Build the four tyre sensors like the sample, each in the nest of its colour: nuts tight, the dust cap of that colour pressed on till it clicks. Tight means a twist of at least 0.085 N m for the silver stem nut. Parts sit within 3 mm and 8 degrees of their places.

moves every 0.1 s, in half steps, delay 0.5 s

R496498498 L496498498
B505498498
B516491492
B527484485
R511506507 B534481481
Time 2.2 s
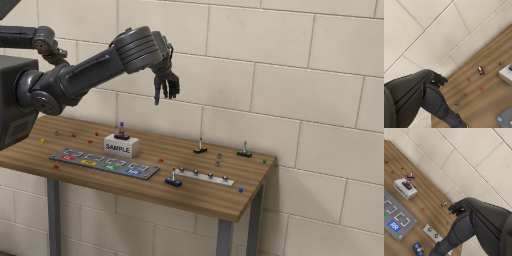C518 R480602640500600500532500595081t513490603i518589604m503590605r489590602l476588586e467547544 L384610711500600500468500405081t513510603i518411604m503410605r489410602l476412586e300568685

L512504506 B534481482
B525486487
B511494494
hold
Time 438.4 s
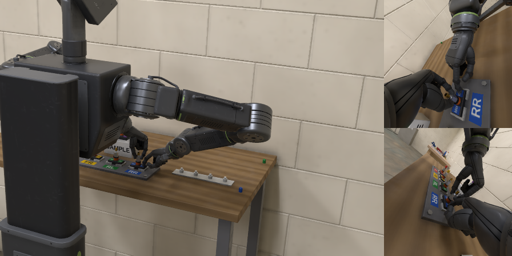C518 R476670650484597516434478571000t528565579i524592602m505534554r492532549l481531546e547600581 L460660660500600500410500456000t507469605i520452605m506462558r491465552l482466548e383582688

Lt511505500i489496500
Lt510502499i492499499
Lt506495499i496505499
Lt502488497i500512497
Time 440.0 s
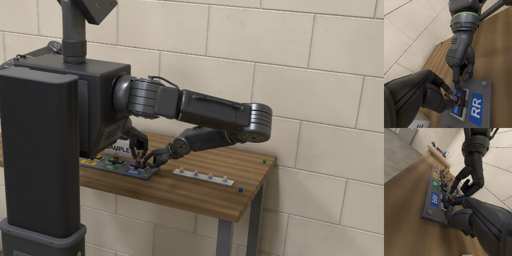C518 R476670650484597516434478571000t528565579i524592602m505534554r492532549l481531546e547600581 L460660660500600500410500456002t509471605i516450605m506462558r491465552l482466548e383582688

Lt496502500i503497500
Lt500504500i500496500
Lt505506500i495494500
Lt510506500i490494500
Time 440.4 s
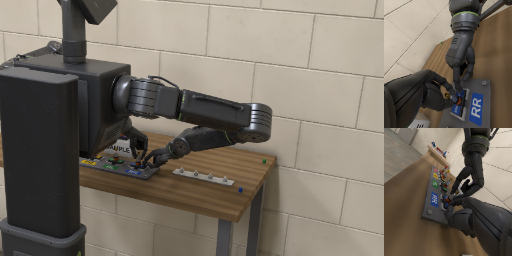C518 R476670650484597516434478571000t528565579i524592602m505534554r492532549l481531546e547600581 L460660660500600500410500456000t506468604i522453605m506462558r491465552l482466548e383582688

Lt511504500i490496500
Lt507498499i494502499
Lt503491498i499510498
Lt501485496i502516496
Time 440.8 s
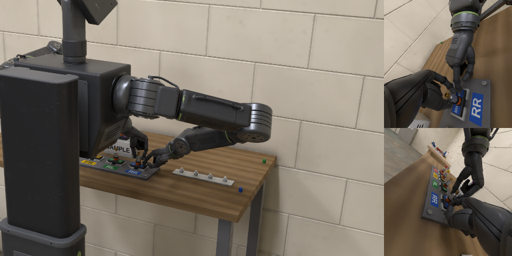C518 R476670650484597516434478571000t528565579i524592602m505534554r492532549l481531546e547600581 L460661660500600500410500456002t503471605i523450605m506462558r491465552l482466548e383582688

Lt498485496i503515496
hold
Li502514495
Lt499485496
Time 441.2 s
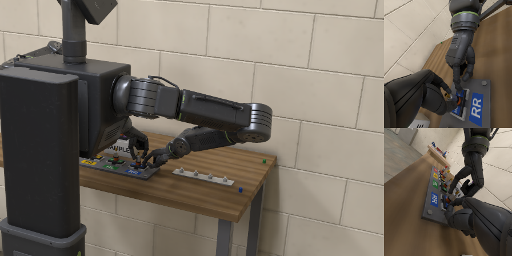C518 R476670650484597516434478571000t528565579i524592602m505534554r492532549l481531546e547600581 L460661660500600500410500456007t514474604i513446605m506462558r491465552l482466548e383582688

Li502514494
Lt501484496
Li502514495
Lt504484496i500514495
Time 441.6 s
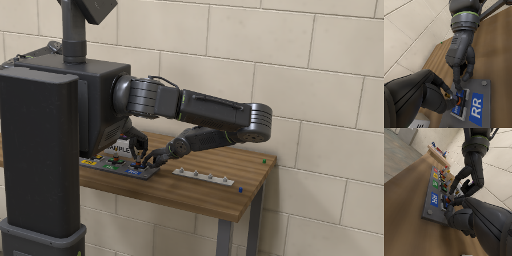C518 R476670650484597516434478571000t528565579i524592602m505534554r492532549l481531546e547600581 L460660660500600500410500456003t512471604i515450605m506462558r491465552l482466548e383582688

Lt504484496
Lt498498500i502502500
Lt497500500i503499500
Lt496502500i504497500
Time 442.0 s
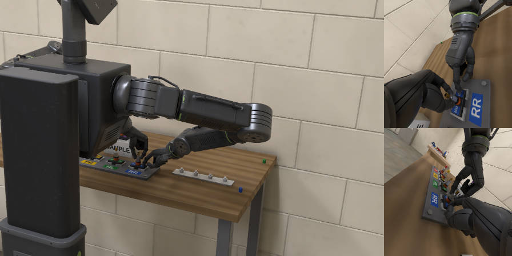C518 R476670650484597516434478571000t528565579i524592602m505534554r492532549l481531546e547600581 L460660660500600500410500456001t508470605i518451605m506462558r491465552l482466548e383582688

Lt498503500i501497500
Lt503505500i497495500
Lt509506500i492494500
Lt511505500i489496500
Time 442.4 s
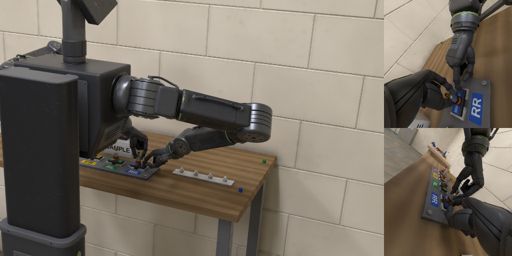C518 R476670650484597516434478571000t528565579i524592602m505534554r492532549l481531546e547600581 L460660660500600500410500456000t505468605i522453605m506462558r491465552l482466548e383582688

Ri500492502 Lt509501499i492500499
Lt505494498i497507498
Lt502487497i501513497
Lt500484496i502515496
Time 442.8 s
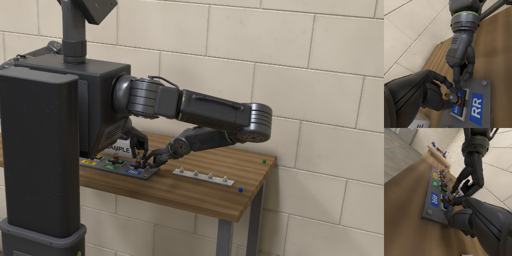C518 R476670650484597516434478571000t528565579i524592602m505534554r492532549l481531546e547600581 L460661660500600500410500456004t504472605i522448605m506462558r491465552l482466548e383582688

Ri499492503 Lt497486496i502514496
hold
Lt498486496i503514495
Lt499485496
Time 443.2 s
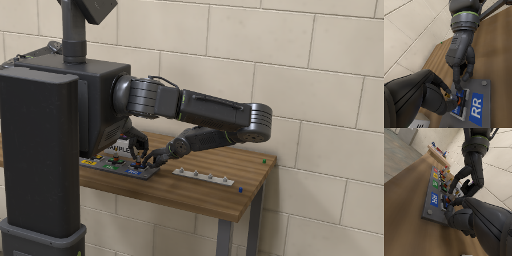C518 R476670650484597516434478571000t528565579i524592602m505534554r492532549l481531546e547600581 L460661660500600500410500456005t515473604i513448604m506462558r491465552l482466548e383582688

Li503514495
Lt501484496i503514495
Lt501483496
Li500515495
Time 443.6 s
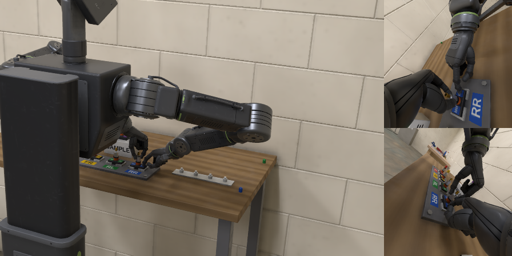C518 R476670650484597516434478571000t528565579i524592602m505534554r492532549l481531546e547600581 L460660660500600500410500456003t512471604i513450605m506462558r491465552l482466548e383582688

hold
Lt497499500i502500500
Lt495501500i505498500
Lt497502499
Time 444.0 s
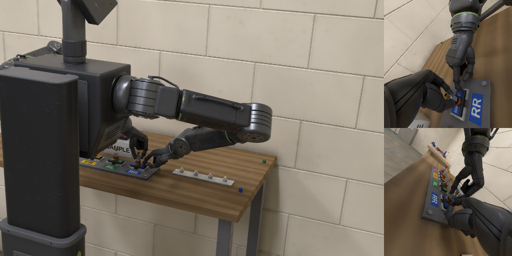C518 R476670650484597516434478571000t528565579i524592602m505534554r492532549l481531546e547600581 L460660660500600500410500456001t509470605i519451605m506462558r491465552l482466548e383582688

Lt501504499i500496499
Lt507506500i494495500
L499500498t511506500i490495500
Lt510503500i491498500
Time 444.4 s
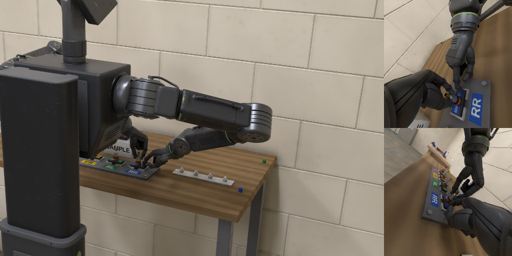C518 R476670650484597516434478571000t528565579i524592602m505534554r492532549l481531546e547600581 L460660660500600500410500456000t505469605i520452605m506462558r491465552l482466548e383582688

Lt506497499i495503499
Ri499492502 Lt502489498i499511498
Lt501484496i502515496
Lt498485496i502515496
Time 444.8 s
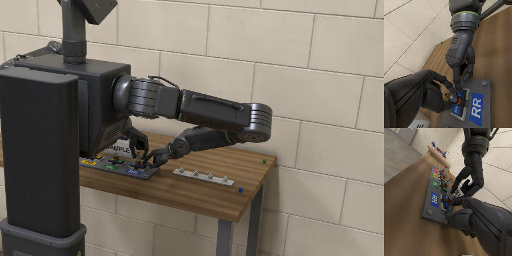C518 R476670650484597516434477571000t528565579i524592602m505534554r492532549l481531546e547600581 L460661660500600500410500456006t506473605i520447605m506462558r491465552l482466548e383582688

hold
Li503514495
L497500500t499485495i503514494
Lt500484495i503514494
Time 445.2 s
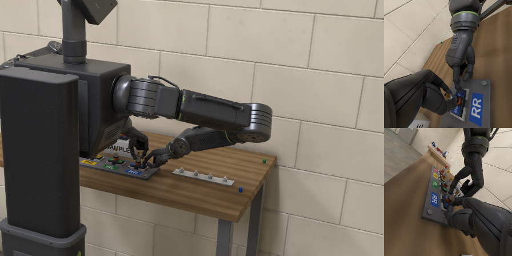C518 R476670650484597516434477571000t528565579i524592602m505534554r492532549l481531546e547600581 L460661660500600500410500456005t514473604i513448605m506462558r491465552l482466548e383582688

Ri499492503
Lt502484496i502514495
Lt503484496
Lt503484496i499514495
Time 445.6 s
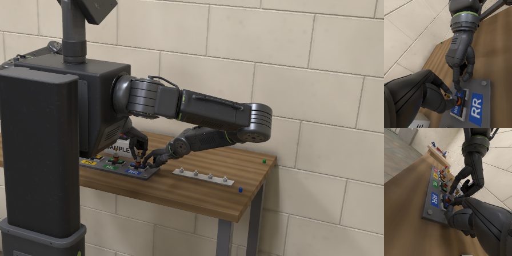C518 R476670650484597516434478571000t528565579i524592602m505534554r492532549l481531546e547600581 L460661660500600500410500456003t511472605i515450605m506462558r491465552l482466548e383582688

Lt497498500i501501500
Lt496501500i503499500
Lt495502500i504498500
Lt499503500i502497500
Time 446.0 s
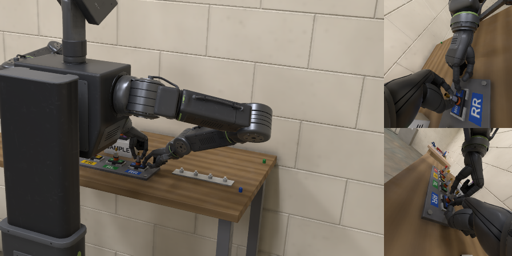C518 R476670650484597516434478571000t528565579i524592602m505534554r492532549l481531546e547600581 L460661660500600500410500456000t508470604i520451605m506462558r491465552l482466548e383582688

Lt504505500i496495500
Lt510506500i491495500
Lt511505500i489496500
Lt508500499i493501499
